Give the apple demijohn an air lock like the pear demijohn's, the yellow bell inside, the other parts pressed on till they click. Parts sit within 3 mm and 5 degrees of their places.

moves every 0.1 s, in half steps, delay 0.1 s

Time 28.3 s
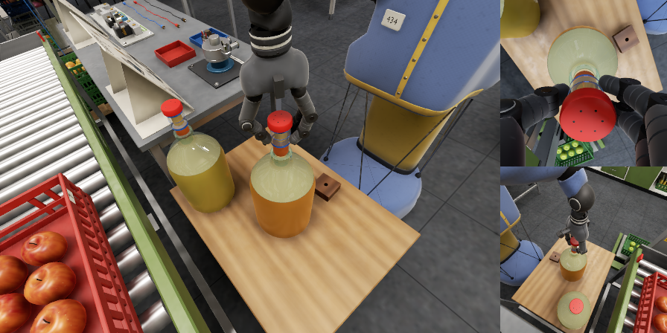C552 R508587340503600500599497512031t500473676i515527677m485527678e486474446

R503516501
R503512501
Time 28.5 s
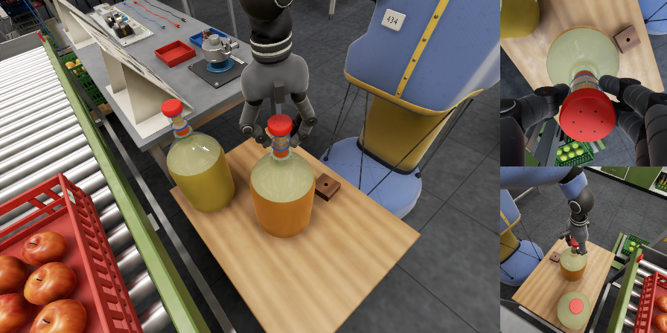C552 R508589340503600500599497512031t500473676i515527677m485527678e485475446

R504510498
R504510498
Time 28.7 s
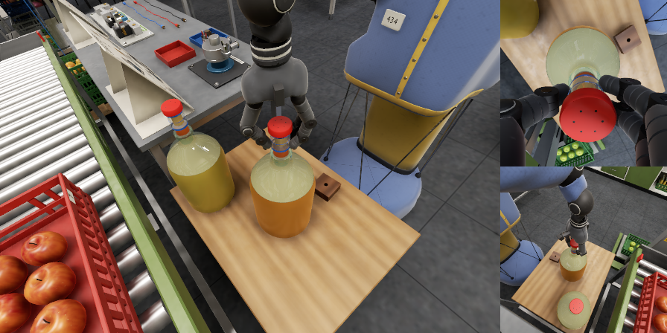C552 R508590340503600500599497512031t500473676i515527677m485527678e485476445

R502516499
R502520499
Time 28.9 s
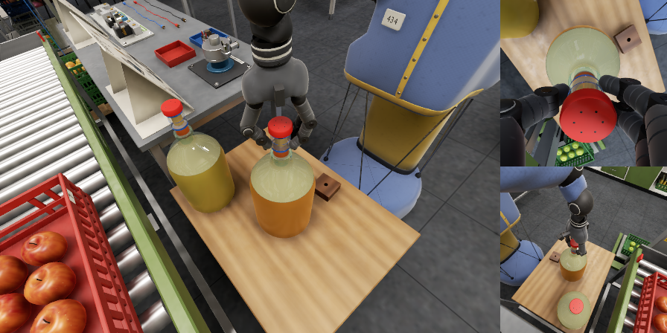C552 R508591340503600500599497512031t500473676i515527677m485527678e485477445

hold
hold
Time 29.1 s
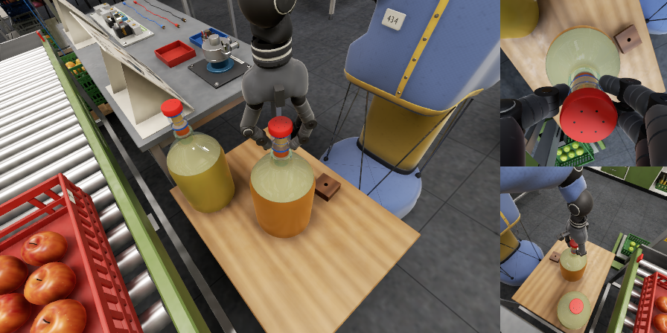C552 R508591340503600500599497512031t500473676i515527677m485527678e484477445

Rt500513496i500489497m500489497
R502514499t500499500i500499500m500499500
R502510499t500498500i500501500m500501500
R504506498t500497500i500502500m500502500
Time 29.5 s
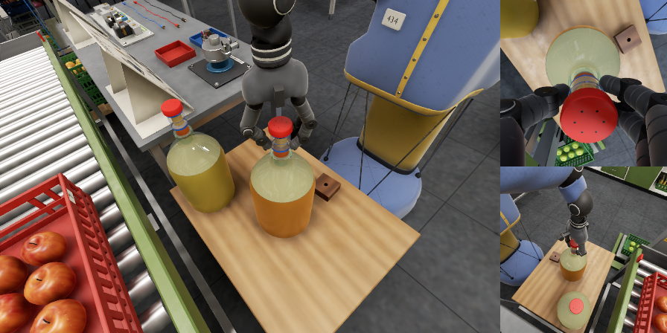C552 R508591340503600500599497512033t500473676i515528677m485528678e484477445

R504496498t500497500i500503500m500503500
R503484503498500501500t500492500i500507500m500508500e502490510
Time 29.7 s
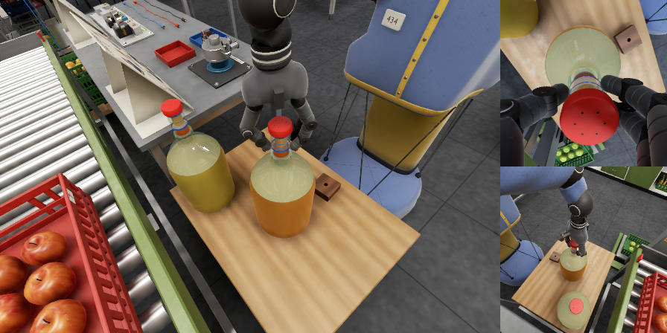C552 R508592340504600500599496512036t500471676i515530677m485529678e484478445

R500482524496500500500t500484500i500517500m500515500e491492539
R497486549491500500500i500514500m500513500e477496569
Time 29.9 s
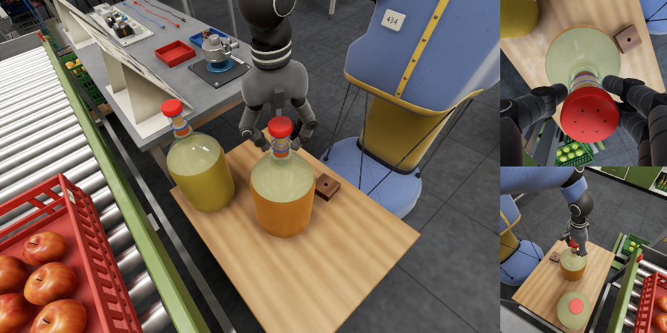C552 R508591340504600500599496512041t500468676i515532678m485532678e485476446

R493488569484500498500t500491500i500509500e466500608
R492488578477502497500t500496501i500502500e458510634
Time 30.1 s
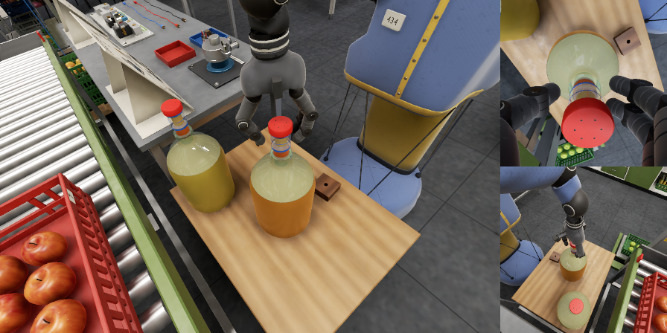C552 R508589345504600497599497512062t500458676i515543678m485541678e483476453

R492488582474502496500e453526647
R493490579474500496500e454538651
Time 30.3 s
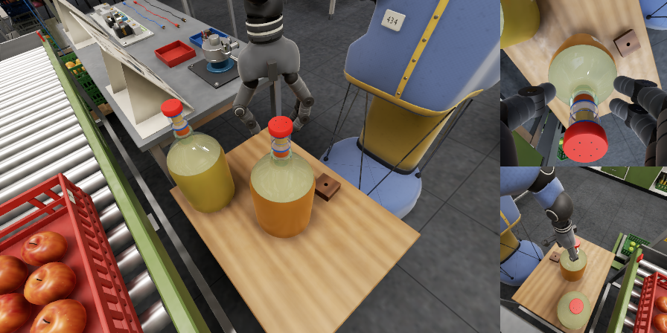C552 R507588353504599489599497512067t500455676i515545678m485544678e479476468

R494490572476500495500
R496492556477500497500
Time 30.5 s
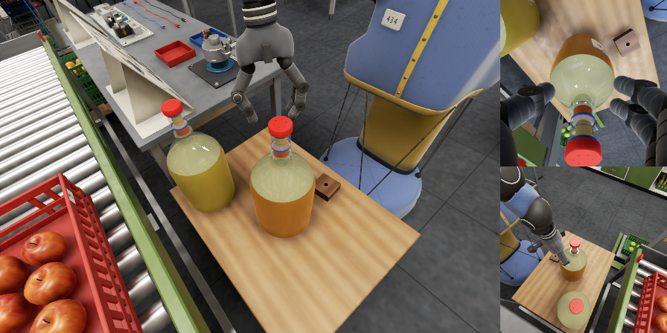C552 R506587362505598479599497512068t500454677i515545678m485544678e474479484

R497494538481500497500
R501496517
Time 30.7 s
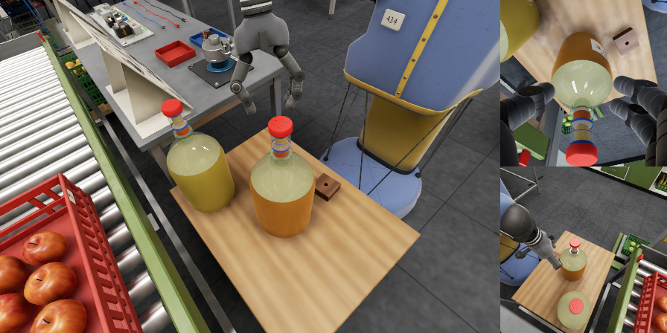C552 R505587368506595470599497512068t500454677i515545678m485544678e471484497

R503498503
hold
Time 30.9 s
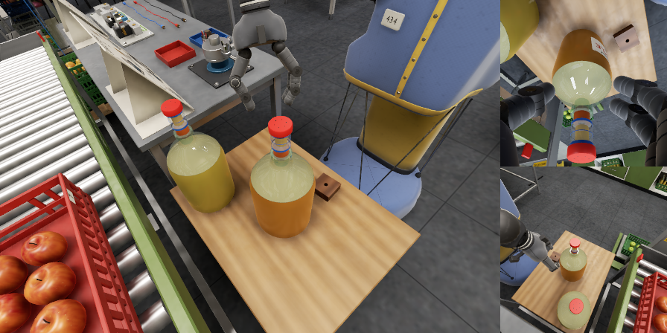C552 R505586371507594466599497512068t500454677i515545678m485544678e470486503

hold
hold
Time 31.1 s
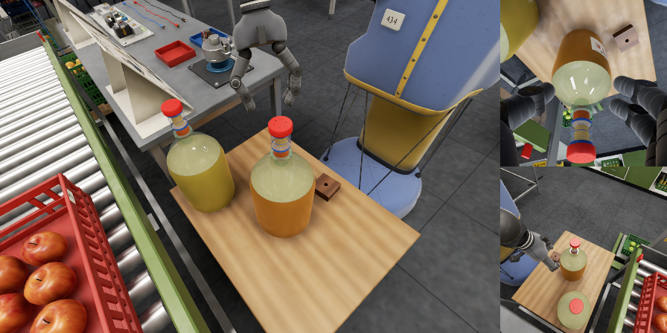C552 R505587370507594467599497512068t500454677i515545678m485544678e470486503

hold
hold
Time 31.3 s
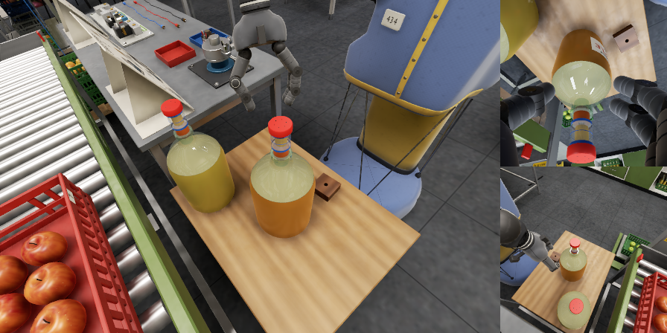C552 R505586370507594467599497512068t500454677i515545678m485544678e470486503

hold
hold
